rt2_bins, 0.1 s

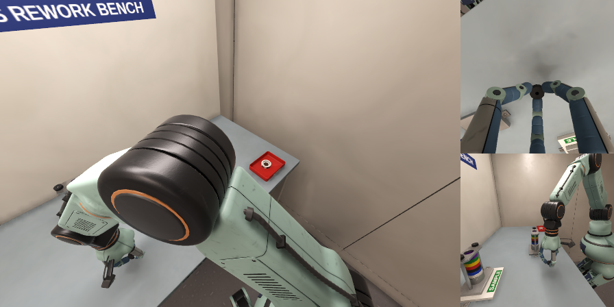R 319 399 907, 1 1 -100, 61 79 1, 19, tips 0 -18 146, 16 8 146, -15 9 146. Base. Camera 47 175 1515, 64 -31 -70, -43 -90 0

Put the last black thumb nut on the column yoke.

0 133 121 142 128 128 154 247 128 128 128 128 128 128 128 128 128 128 128 128
